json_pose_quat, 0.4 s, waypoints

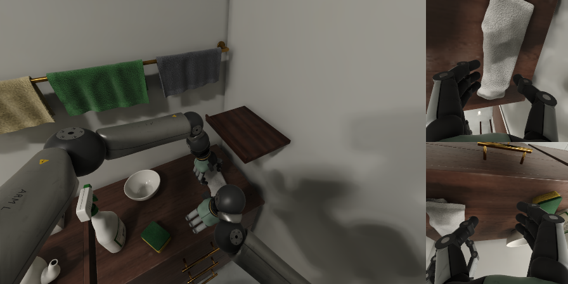R 429 -17 89, 30 30 -90, -54 84 10, 69, tips 0 -44 145, 23 43 146, 0 43 146, -23 43 147. L 608 -69 90, 13 -20 -97, 34 -91 23, 60, tips 0 39 145, 23 -38 147, 0 -38 147, -23 -38 147. Base. Head -8 42. Camera 138 -12 706, 73 -10 -67, -14 -99 0
{"right": {"position": [0.429, -0.017, 0.089], "rotation": [0.190, -0.265, 0.939, 0.106], "gripper": 0.069, "thumb": [0.000, -0.044, 0.145], "index": [0.023, 0.043, 0.146], "middle": [0.000, 0.043, 0.146], "ring": [-0.023, 0.043, 0.147]}, "left": {"position": [0.608, -0.069, 0.090], "rotation": [0.111, 0.976, 0.179, 0.045], "gripper": 0.060, "thumb": [0.000, 0.039, 0.145], "index": [0.023, -0.038, 0.147], "middle": [0.000, -0.038, 0.147], "ring": [-0.023, -0.038, 0.147]}, "base": [0.000, 0.000, 0.000], "head": [-0.140, 0.732]}

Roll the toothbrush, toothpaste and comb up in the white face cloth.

{"right": {"gripper": 0.070, "ring": [-0.023, 0.042, 0.147]}, "left": {"position": [0.611, -0.073, 0.041], "rotation": [0.097, 0.978, 0.179, 0.041], "gripper": 0.054, "thumb": [0.000, 0.037, 0.145], "index": [0.023, -0.036, 0.147], "middle": [0.000, -0.036, 0.147], "ring": [-0.023, -0.036, 0.147]}}
